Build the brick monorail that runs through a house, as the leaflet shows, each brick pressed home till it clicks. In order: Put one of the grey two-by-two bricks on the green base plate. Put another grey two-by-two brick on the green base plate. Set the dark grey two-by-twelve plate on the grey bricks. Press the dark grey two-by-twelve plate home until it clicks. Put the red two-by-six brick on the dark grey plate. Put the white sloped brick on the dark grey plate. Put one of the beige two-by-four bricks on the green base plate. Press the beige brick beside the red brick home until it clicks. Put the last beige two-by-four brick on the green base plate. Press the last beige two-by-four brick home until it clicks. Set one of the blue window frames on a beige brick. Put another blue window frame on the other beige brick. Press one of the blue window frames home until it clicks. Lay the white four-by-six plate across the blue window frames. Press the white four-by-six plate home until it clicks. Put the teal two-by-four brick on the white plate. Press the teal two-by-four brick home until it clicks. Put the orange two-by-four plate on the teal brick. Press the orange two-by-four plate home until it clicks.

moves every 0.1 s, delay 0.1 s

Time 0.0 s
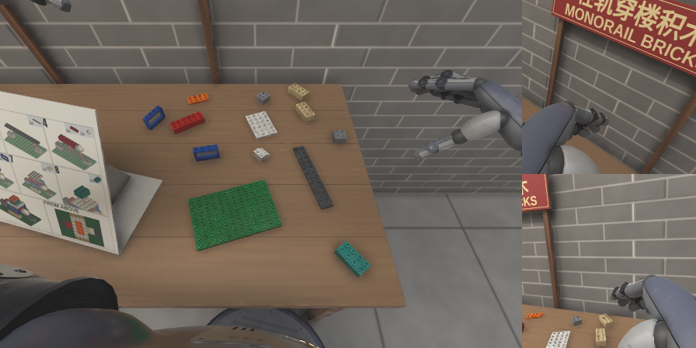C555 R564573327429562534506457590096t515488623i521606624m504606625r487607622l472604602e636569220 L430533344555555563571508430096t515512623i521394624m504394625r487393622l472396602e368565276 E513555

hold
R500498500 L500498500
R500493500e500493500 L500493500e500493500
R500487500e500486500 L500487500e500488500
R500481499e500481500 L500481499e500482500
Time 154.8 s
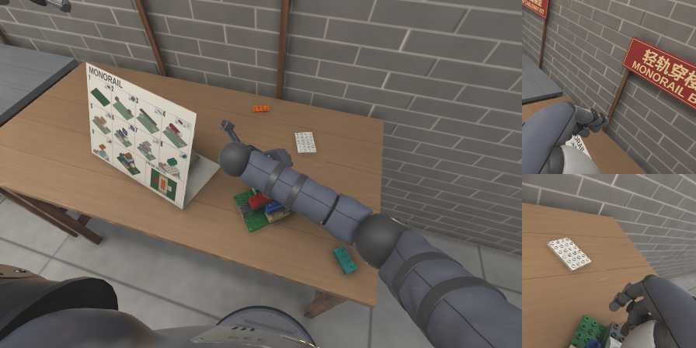C555 R509649354500598519590491543049t515503624i515591625m506544574r490540566l478539559e553607288 L430533344555555563571508430096t515512623i521394624m504394625r487393622l472396602e368565276 E513555

R501507500e502496503
R500506500e502497503
R501507500e502498502
R502509500e502498501
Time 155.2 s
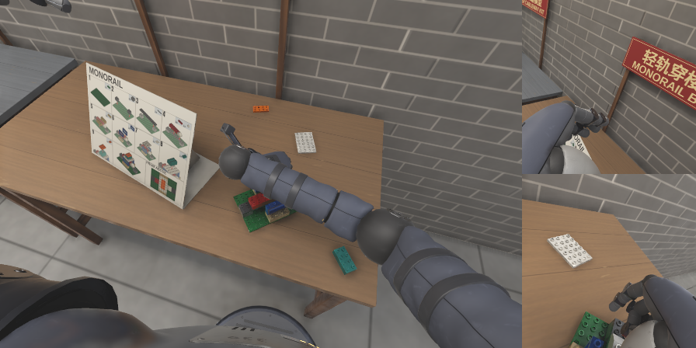C555 R509652354500598519590492542049t515503624i515591625m506544574r490540566l478539559e553605290 L430533344555555563571508430096t515512623i521394624m504394625r487393622l472396602e368565276 E513555

R501510500e501498501
R501511499e501499501
R502514499e500500501
R502514500t499499501e499501500
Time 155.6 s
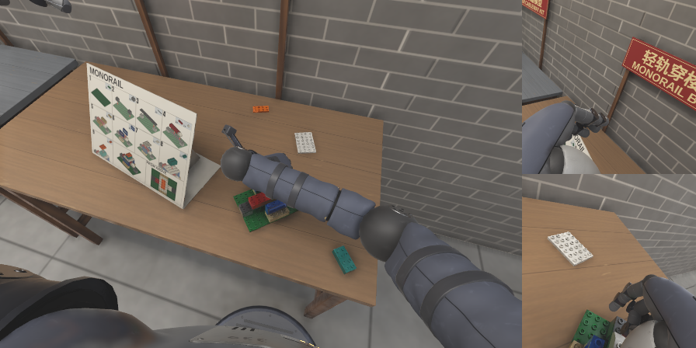C555 R509653355498598520590493542048t515504624i515591625m506544574r490540566l478539559e554604292 L430533344555555563571509430096t515512623i521394624m504394625r487393622l472396602e368565277 E513555

R501513501e497501499
R500508501e497499501
R500502501t499498501e498495504
R500495501e500490507
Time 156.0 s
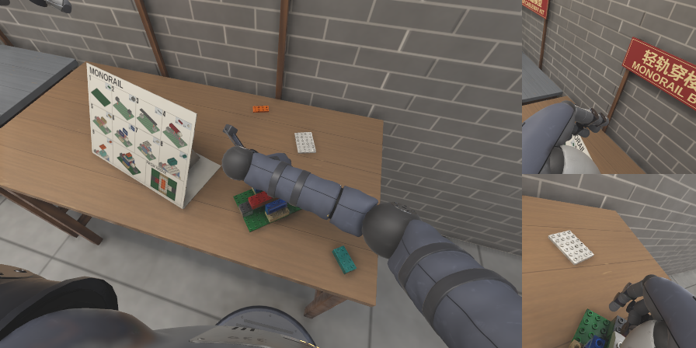C555 R509653354498598519590494542048t515504625i515591625m506544574r490540566l478539559e555603292 L430533344555555563571508430096t515512623i521394624m504394625r487393622l472396602e368565276 E513555

R500490501e501487509
R499491500e500491506
Rt501500499
Rt501501499
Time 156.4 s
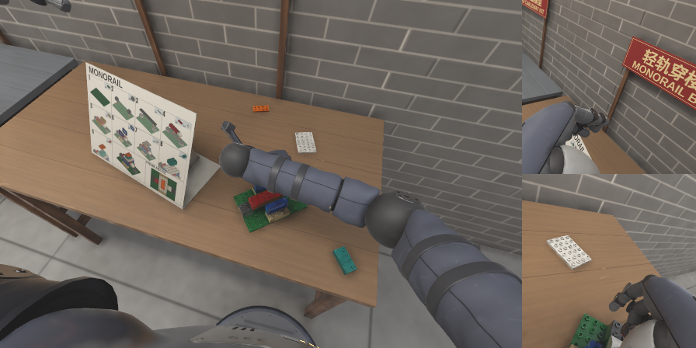C555 R509650354500598519590492542050t514503625i515591625m506544574r490540566l478539559e556599294 L430533344555555563571508430096t515512623i521394624m504394625r487393622l472396602e368565276 E513555

hold
R500498500
R501490500e503492505
R504481502501499500500e509488507
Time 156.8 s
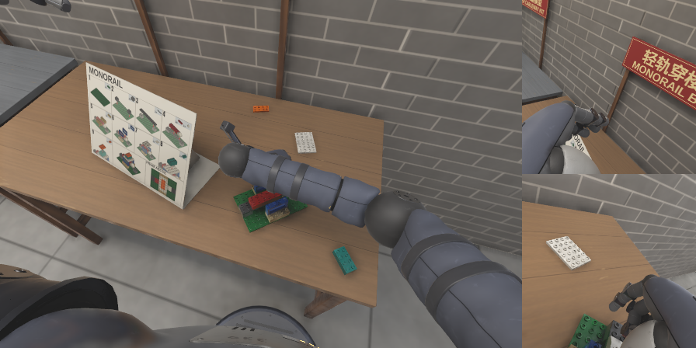C555 R509648354500598519590491542049t515503624i515591625m506544574r490540566l478539559e556598295 L430533344555555563571508430096t515512623i521394624m504394625r487393622l472396602e368565275 E513555

R516477507503496502500e526490505
R530477512506492505500e544492501
R540479514508489507500e558492494
R545479512508488507500e562491488
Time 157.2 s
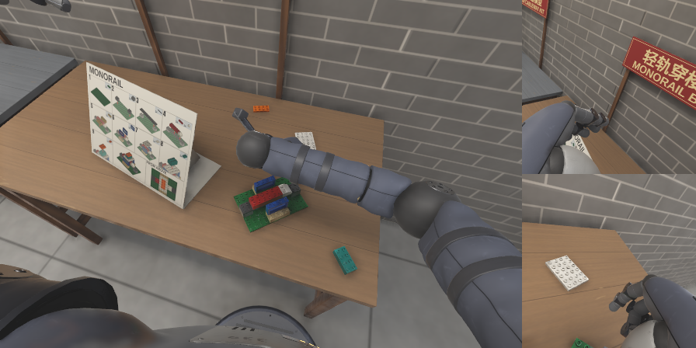C555 R520638359492596527586493551049t515503624i515591625m506544574r490540566l478539559e574594295 L430533344555555563571508430096t515512623i521394624m504394625r487393622l472396602e368565276 E513555

R546477507508489507500e563490482
R544474503508489508500e561488477
R541471498508490508500e557487472
R539469494508492508500e552486469
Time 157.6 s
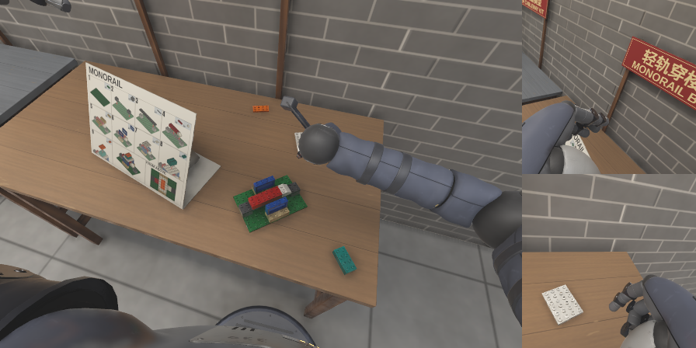C555 R539626361476590536577495564049t515503624i515591625m506544574r490540566l478539559e600588285 L430533344555555563571508430096t515512623i521394624m504394625r487393622l472396602e368565276 E513555

R537467491507493509500e547485467
R535466489506494509500e542484465
R533465487507496508500e537483464
R531465484507497508500
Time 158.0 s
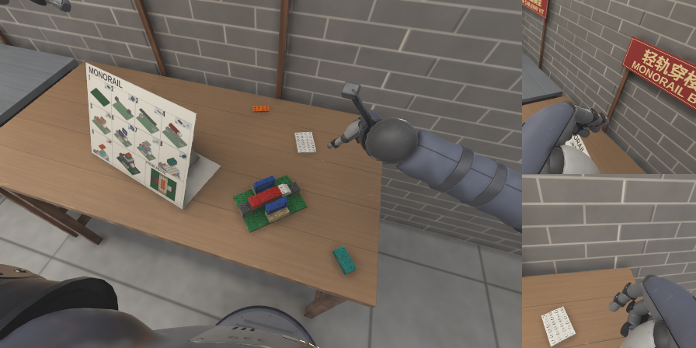C555 R554611356462582543571497570049t515503624i515591625m506544574r490540566l478539559e619581270 L430533344555555563571508430096t515512623i521394624m504394625r487393622l472396602e368565276 E513555

R531465482506499509500
R531466482506500509500
R532471483505502507500
R533478485503504505500
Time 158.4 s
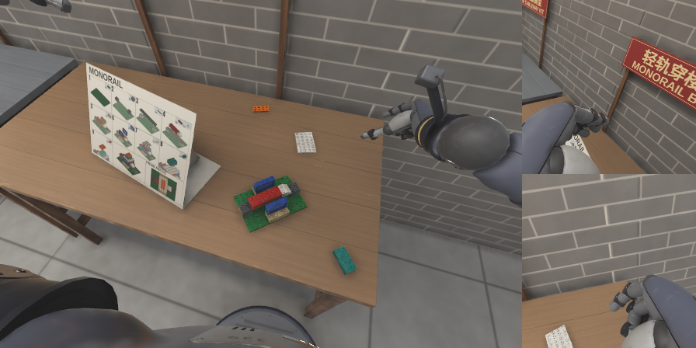C555 R567596348452573550572499570049t515503624i515591625m506544574r490540566l478539559e630574252 L430533344555555563571508430096t515512623i521394624m504394625r487393622l472396602e368565276 E513555

R528488491502504502500
R521496497e507489483
R511499499
R504500500
